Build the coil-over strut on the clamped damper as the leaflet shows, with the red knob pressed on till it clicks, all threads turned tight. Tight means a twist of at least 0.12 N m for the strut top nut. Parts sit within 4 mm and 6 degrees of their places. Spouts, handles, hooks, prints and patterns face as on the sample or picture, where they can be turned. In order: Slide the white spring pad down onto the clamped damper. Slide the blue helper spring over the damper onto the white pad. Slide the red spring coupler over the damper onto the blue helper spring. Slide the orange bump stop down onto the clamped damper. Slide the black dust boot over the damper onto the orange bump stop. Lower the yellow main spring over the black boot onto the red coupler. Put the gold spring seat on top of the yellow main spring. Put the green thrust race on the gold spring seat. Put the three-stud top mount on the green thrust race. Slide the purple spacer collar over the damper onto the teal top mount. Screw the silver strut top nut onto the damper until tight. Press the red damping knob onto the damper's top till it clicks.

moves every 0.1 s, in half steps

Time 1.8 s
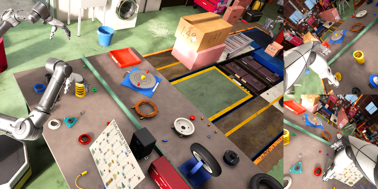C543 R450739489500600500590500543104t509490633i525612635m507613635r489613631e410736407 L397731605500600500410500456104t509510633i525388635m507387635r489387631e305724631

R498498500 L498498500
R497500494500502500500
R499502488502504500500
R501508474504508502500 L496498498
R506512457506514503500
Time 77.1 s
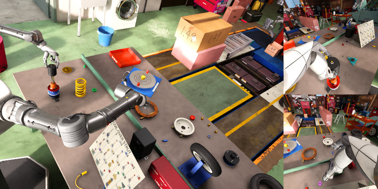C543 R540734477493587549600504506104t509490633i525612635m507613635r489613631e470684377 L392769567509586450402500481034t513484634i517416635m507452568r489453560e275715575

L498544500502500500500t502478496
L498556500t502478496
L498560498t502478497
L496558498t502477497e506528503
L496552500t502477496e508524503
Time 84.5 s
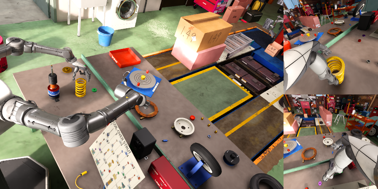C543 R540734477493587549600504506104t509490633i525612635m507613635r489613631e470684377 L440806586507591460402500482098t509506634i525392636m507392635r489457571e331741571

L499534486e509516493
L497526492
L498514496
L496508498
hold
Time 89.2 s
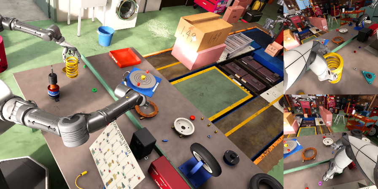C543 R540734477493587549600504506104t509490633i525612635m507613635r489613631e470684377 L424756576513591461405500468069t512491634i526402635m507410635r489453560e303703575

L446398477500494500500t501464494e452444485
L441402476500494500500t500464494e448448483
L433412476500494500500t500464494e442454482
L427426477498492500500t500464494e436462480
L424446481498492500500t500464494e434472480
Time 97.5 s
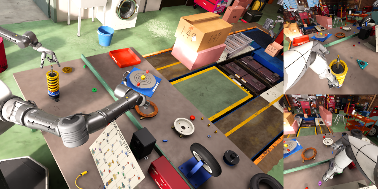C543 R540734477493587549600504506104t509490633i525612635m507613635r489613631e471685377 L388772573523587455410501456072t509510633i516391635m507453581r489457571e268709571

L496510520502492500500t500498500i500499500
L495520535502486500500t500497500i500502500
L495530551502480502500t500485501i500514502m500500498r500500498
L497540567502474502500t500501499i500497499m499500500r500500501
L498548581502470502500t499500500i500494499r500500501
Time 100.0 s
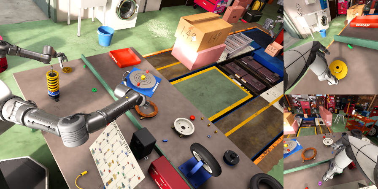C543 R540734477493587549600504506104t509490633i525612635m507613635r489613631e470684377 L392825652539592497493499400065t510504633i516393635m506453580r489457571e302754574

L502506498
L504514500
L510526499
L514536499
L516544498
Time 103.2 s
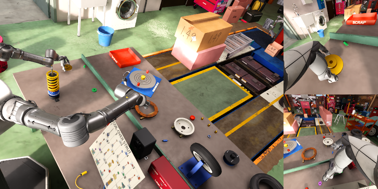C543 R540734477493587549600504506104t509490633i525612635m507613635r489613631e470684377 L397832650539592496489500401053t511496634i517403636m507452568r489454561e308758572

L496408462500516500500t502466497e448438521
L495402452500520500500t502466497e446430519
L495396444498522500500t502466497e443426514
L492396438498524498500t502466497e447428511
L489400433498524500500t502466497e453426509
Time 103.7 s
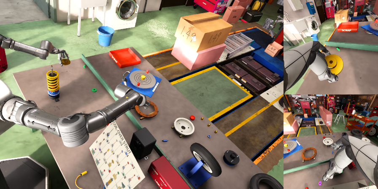C543 R540734477493587549600504506104t509490633i525612635m507613635r489613631e470684377 L396805636538592489471500404053t511496634i517403636m507452568r489453560e292742577

L489402431498526500500t502466497e456428504
L489404429498528500500t502466497e456428498
L489406425498528500500t502466497e459428496
L488410421498528500500t502466497e465428493
L488410421498530500500t502466497
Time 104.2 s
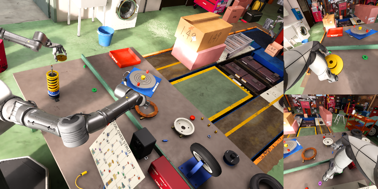C543 R540734477493587549600504506104t509490633i525612635m507613635r489613631e470685377 L394782617534592481450500413053t511496634i517403636m507452568r489453560e280724576

L488412419498530500500t502466497
L490414415498530500500t502466497
L489420411498532500500t502466497
L489424409498532500500t502466497
L491432404498532500500t502466497e481452486
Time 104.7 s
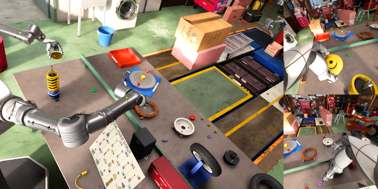C543 R540734477493587549600504506104t509490633i525612635m507613635r489613631e470685377 L391762595527592473429500429053t511496634i517403636m507452568r489453560e272710573

L492444400498534500500t502466497e485458487
L496458402498534500500t502466497e491468491
L499474408498532500500t502466497
L502488421498528500500t502466497
L502500436498522500500t502466497
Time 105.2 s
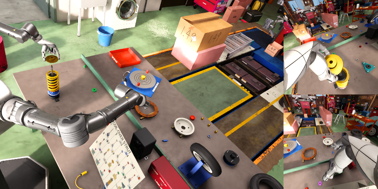C543 R540734477493587549600504506104t509490633i525612635m507613635r489613631e471684377 L391756572519592466413499450053t511496634i517403636m507452568r489453560e269703571

L503504453498516498500t502466497
L501506470500510498500t502466497
L500506484500506500500t502466497
Lt502466497
L498500496t502466497
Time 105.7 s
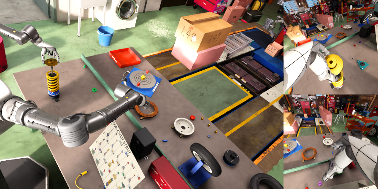C543 R540734477493587549600504506104t509490633i525612635m507613635r489613631e471684377 L391757566517592465410499456053t511496634i517403636m507452568r489453560e270704571

Lt502466497
Lt502466497
Lt502466497
Lt502466497
Lt502466497
Lt502466497
L496500500t502466497
L496504500t502466497
L496508500t502466497
L496512498t502466497
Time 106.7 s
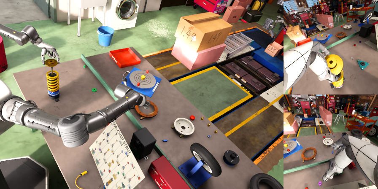C543 R540734477493587549600504506104t509490633i525612635m507613635r489613631e470684377 L391759567517592465410499456053t511496634i517403636m507452568r489453560e270705571

L496514498t502466497
L498516498t502466497
L498516498t502466497
L496514498t502466497
L496510498t502466497
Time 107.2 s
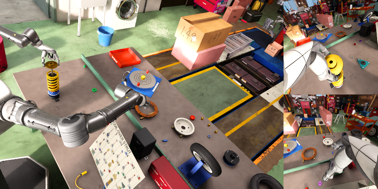C543 R540734477493587549600504506104t509490633i525612635m507613635r489613631e471684377 L391763566517592465410500456053t511496634i517403636m507452568r489453560e270707572

L496506500t502466497
L496504498t502466497
Lt502466497
Lt502466497
Lt502467497
Lt502467497
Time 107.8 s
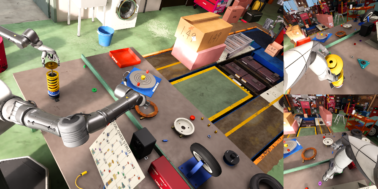C543 R540734477493587549600504506104t509490633i525612635m507613635r489613631e470684377 L391764566517592465410500456053t511496634i517402636m507452568r489453560e270708572

L496502500t502467497
L496506500t502467497
L498518498t502467497
L498530498t503467497e509516505
L498544498t503467497e505520506
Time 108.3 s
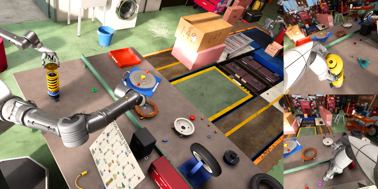C543 R540734477493587549600504506104t509490633i525612635m507613635r489613631e470684377 L391768566517592465410499456053t511496634i517402636m507452568r489453560e271710573

L496550498t503467497
L496552498t503467497
L498546498t502467497
L496538498t502467497
L496526498t502467497
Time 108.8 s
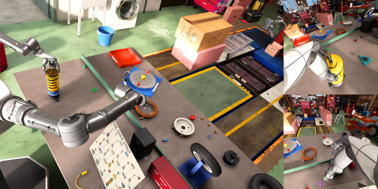C543 R540734477493587549600504506104t509490633i525612635m507613635r489613631e470684377 L391779566517592465410499456053t511496634i517402636m507452568r489453560e272718574

L498514498t502467497
L498508498t502467497
L496504498t501483500i500516500
Lt500501500i500501500
Li500499500
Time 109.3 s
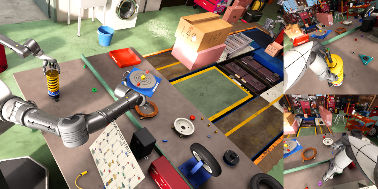C543 R540734477493587549600504506104t509490633i525612635m507613635r489613631e470684377 L391783566517592465410500456054t511496634i517401636m507452568r489453560e272720574

Lt500501500
hold
Lt500501500i500500501
Lt499505500i500497501m500500501
Lt499507500i499495500m500501506r500502505
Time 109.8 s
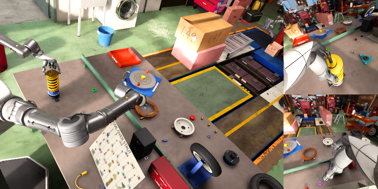C543 R540734477493587549600504506104t509490633i525612635m507613635r489613631e471684377 L391783566517592465410500456061t510501634i517396636m507452568r489453561e272720574

Lt499505500i499495499r500503507
Li499498499m500500506r500503507
Lm500500506r500501506
Li500501500m500500506
Lr500500503
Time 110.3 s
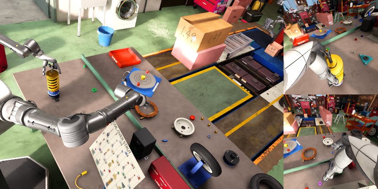C543 R540734477493587549600504506104t509490633i525612635m507613635r489613631e471684377 L391783566517592465410499456065t510504634i516394635m507453579r489456570e272720574

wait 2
Rm500499500
Ri497500500m499484499r500491501
Ri494500500m498457486r499460495
Ri493500499m499441461r500434467
Ri494500499m501453449r500443446
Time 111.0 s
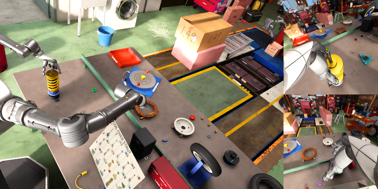C543 R540734477493587549600504506085t509490633i519612635m505569621r487571625e471684377 L391783566517592465410500456065t510504634i516394635m507453580r489457571e272720574

Rm502478461r502472451
Rm501495481r501494473
Rr501500490
Rr500500495
Rr500501497
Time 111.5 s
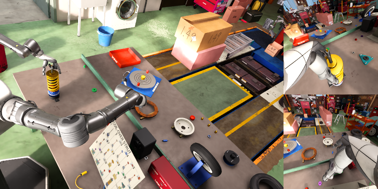C543 R540734477493587549600504506074t509490633i516612634m506547581r489543573e470684377 L391783566517592465410500456065t510504634i516394635m507453580r489457571e272720574

hold
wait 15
R494502505t500503501i500495502 L498492500
R489508511500498500500t501506501i500490502 L496486502
R482518524500496500500t501509500i500487501 L491474509
R475526535500494498500t502511500i500488500 L483468514
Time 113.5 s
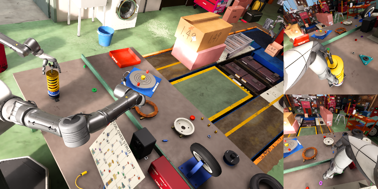C543 R539736480493587549600504507063t510496634i516602636m506547581r489544572e472685378 L391780567517592465410500456065t510504634i516394635m507453580r489457571e271718574

R465538552498492498500t502510500i500491498 L472466521
R458546562498490498500t502510498i500491495 L462470526502498500500
R453556575498488500500t502510495i500491492 L451478535504494502500
R452560579498488500500t502509492i500496495 L444492540504492504500
R448564582498486498500t501505495i500496495 L436512544504492504500e456488480
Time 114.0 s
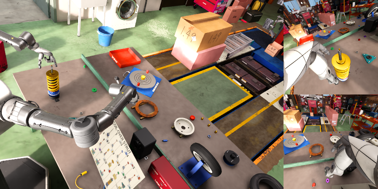C543 R530748494489588546599504515040t512511631i516587629m506547581r489544572e482696386 L382774574517593467411500454065t510504634i516394635m507453580r489457571e262712570

R448562582498486498500t501504495 L430530547504490504500
R448562583498488498500t500504500i500495499m500500499r500500499 L426544549506488503500
R448562583498488498500t501514499i502487498m500500497r500500497 L428550549509486505500
R448562583498486498500t500500499i500500499m500500499r500500499 L436550546509486505500
R448562583498486498500t500503500i501497499 L446544542506488503500
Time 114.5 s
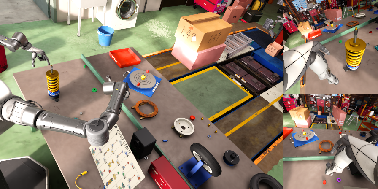C543 R517765516485589543596503527024t515522626i517578626m506547579r489544570e493716402 L366784587517595474417500445065t510504634i516394635m507453580r489457571e251715565

R448564582498488496500t500496497i499505498m500500502r500500502 L457536534504490504500
R448564582500488496500t499497499i499504500m500500501 L466528525504492504500
R450564581500488498500 L475518516504494502500
R450564581498486498500 L485508510504496502500
R450562581498486498500 L492502503
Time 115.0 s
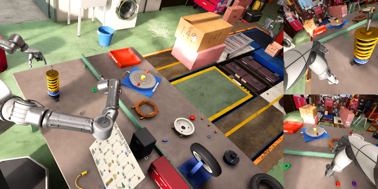C543 R505782537482590539593503537032t514518624i516584625m506547580r489544572e497734422 L357792595516596479421500439065t510504634i516394635m507453580r489457571e247718563

R450562581500488498500
R450562581500488498500
R448564582500488496500
R450564581500488496500
R450562581500488498500
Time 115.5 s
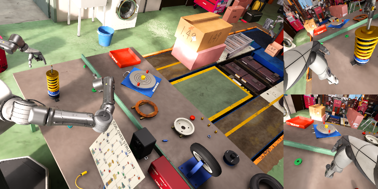C543 R492799559479591535588502548033t514517624i516584625m506547580r489544572e494748444 L356792595516597479421500438065t510504634i516394635m507453580r489457571e247718563

R452562581500486498500
R450564581500486498500
R452564581500488496500
R452564581500488496500
R455558575500488498500
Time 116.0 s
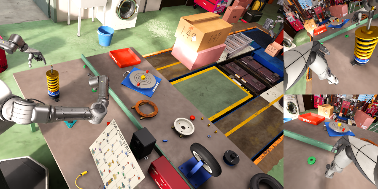C543 R479816581477592531581501558033t514517624i516584625m506547580r489544572e484758466 L356792595516597479421500438065t510504634i516394635m507453580r489457571e247718563

R460552566500490498500
R469542555502492498500
R476532543502494498500
R486522525
R493512513
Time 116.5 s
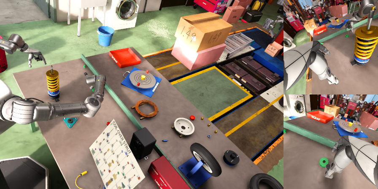C543 R469828596475593528576501565033t514517624i516584625m506547580r489544572e474763480 L356792595516597479421500438065t510504634i516394635m507453580r489457571e247718563

R496504504
R500500500
R502498498500498500500
L500498498
hold
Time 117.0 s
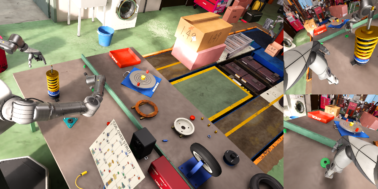C543 R469829598475593528575500566033t514517624i516584625m506547580r489544572e473764481 L356792595516597479421500438065t510504634i516394635m507453580r489457571e247718563

hold
hold
hold
R502498496 L504498496
R504498496
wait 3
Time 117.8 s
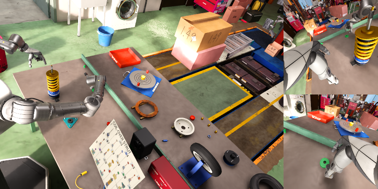C543 R470829597475593528575500566033t514517624i516584625m506547580r489544572e473764481 L356792595516597479421500438065t510504634i516394635m507453580r489457571e247718563

R498504498
R494514501
R490528505
R489538509
R489544509
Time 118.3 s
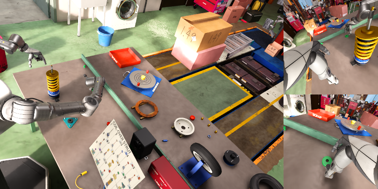C543 R468836599475593528575501566033t514517624i516584625m506547580r489544572e470766483 L356792595516597479421500438065t510504634i516394635m507453580r489457571e247718563

R489542507
R494534503
R496524500
R500514498
R498508498
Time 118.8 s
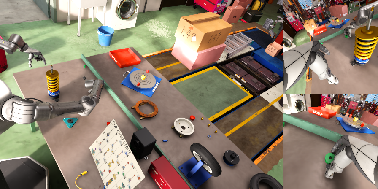C543 R467842600475593528575501566033t514517624i516584625m506547580r489544572e466769486 L356792595516597479421500438065t510504634i516394635m507453580r489457571e247718563

hold
hold
Rt501503498i501496498
Rt501507498i501493498 L502498498
Rt502510499i501490499
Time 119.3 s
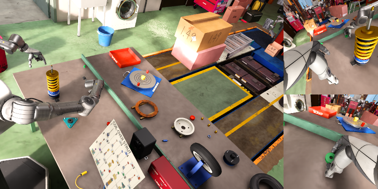C543 R467843601475593528575501566026t515521622i517580623m506547580r489544572e465770486 L356792595516596479421500438065t510504634i516394635m507453580r489457571e247718563

Rt502510500i501490500
Rt500498501i499500500
Rt499499500i500497499m500500499r500500499
Rt499503499i501493497m500500496r500500497
Rt500506499i502491497
Rt500507499m500500497r500500497
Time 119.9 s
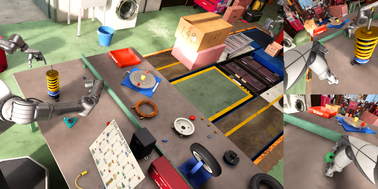C543 R466843601475593528575500566023t515523622i517576623m506547577r489544569e465770486 L356792595516597479421500438065t510504634i516394635m507453580r489457571e247718563

Rt500510499i501490498m500500497r500500497
Rt500510499m500500497r500500497
Rt500509499m500500497r500500497
R502500496t500509498m500500497r500501497
R500496496t500509498m500500497r500501497
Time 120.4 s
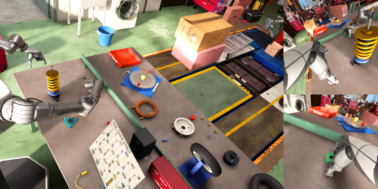C543 R466843601475593528575500566022t515523622i517576623m507547573r489544565e465770486 L356792595516597479421500438065t510504634i516394635m507453580r489457571e247718563

R499490494
R493478493t500508499i501491498m500500497r500501497
R485462491502496500500t500505499i501494498
R477446488500492500500t500504500i501495499m500501498r500501499
R470432485500490500500i501495498m500501500
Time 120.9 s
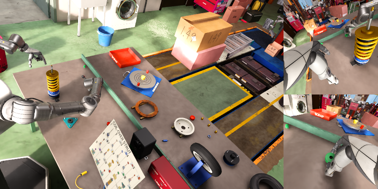C543 R465838600475593528574500567023t515523622i517576624m507547569r489545561e469767483 L356792595516596479421500438065t510504634i516394635m507453580r489457571e247718563

R460418482500490500500t500505499
R452410479500488500500t501506499i501494498e525470488
R447404475500484502500t501507498i501493498
R445404471498484502500t501508499i501492498m500500499r500501499
R443402469498484500500t501509498i501491497
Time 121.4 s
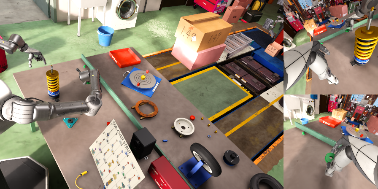C543 R452815594472593525566499575023t515523622i517576623m507548569r489546561e477758479 L356792595516596479421500438065t510504634i516394635m507453580r489457571e247718563

R441404470498484500500t500510498i501490497
R441406468500484502500t501510498
R440408466500484502500t501510498
R438410464498484500500t501510498
R438410464498484500500e505466506
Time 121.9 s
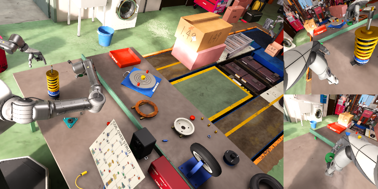C543 R437792586469593522556499583023t515523622i517575623m507548568r489547560e481747477 L356792595516596479421500438065t510504634i516394635m507453580r489457571e247718563

R434412464498486502500
R432414462498486502500
R428418461500486500500
R424422459500484500500
R420432460498484500500
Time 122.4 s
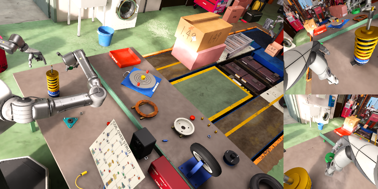C543 R419771577467593518545499589023t515523622i517575623m507548568r489547560e481738480 L356792595516596479421500438065t510504634i516394635m507453580r489457571e247718563

R416442460498486500500
R414454462498488502500
R418468466500488502500
R429480471500490500500
R442490478500492500500
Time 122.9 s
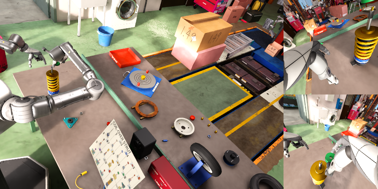C543 R398761568465593514536499593023t515523622i517575623m507548568r489547560e476731487 L356792595516596479421500438065t510504634i516394635m507453580r489457571e247718563

R456494484498494500500t500507499i501493498
R473500489498496500500t500504500i500496499
R487502493m500500501r500499501
R495500494500498502500
R498498496m500500502r500499502
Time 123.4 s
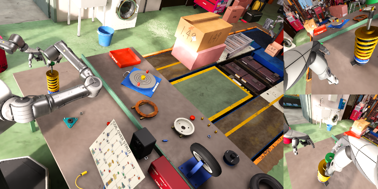C543 R391761567465593512533500594024t515522622i517576624m507548569r489546561e474731491 L356792595516597479421500438065t510504634i516394635m507453580r489457571e247718563

R500498496
hold
hold
R502500498
hold
R502504498
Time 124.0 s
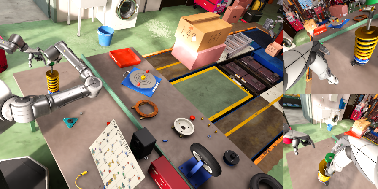C543 R391761567464593512533500595024t515522622i517576624m507548570r489546562e474731490 L356792595516596479421500438065t510504634i516394635m507453580r489457571e247718563

R500508498
R500514498
R502516498
R502518498
R502520498
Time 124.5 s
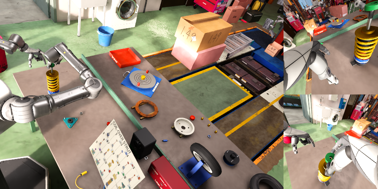C543 R391765567464593512533501595024t515522622i517576624m507548570r489546562e474733490 L356792595516597479421500438065t510504634i516394635m507453580r489457571e247718563

R500530498
R500538496
R500546496e498538496
R502548496
R502542498
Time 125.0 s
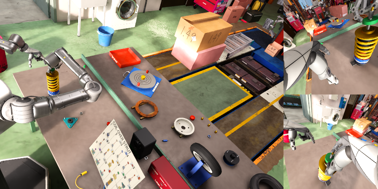C543 R391775567464593512533501595024t515522622i517576624m507548570r489546562e474741489 L356792595516597479421500438065t510504634i516394635m507453580r489457571e247718563

R502530498
R502518496
R502508496t500504499i500497499
Rt500501500i500499500
R500500498t500499500i500501500
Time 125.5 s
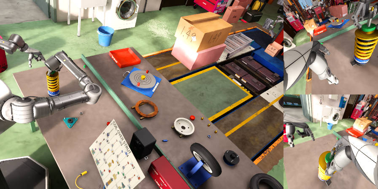C543 R391780567464593512533500595025t515522622i517576624m507548570r489546562e474743488 L356792595516597479421500438065t510504634i516394635m507453580r489457571e247718563

hold
hold
R502494496
R502490496t500498500i500502500
Rt499494503i499507500m500500502r500499501
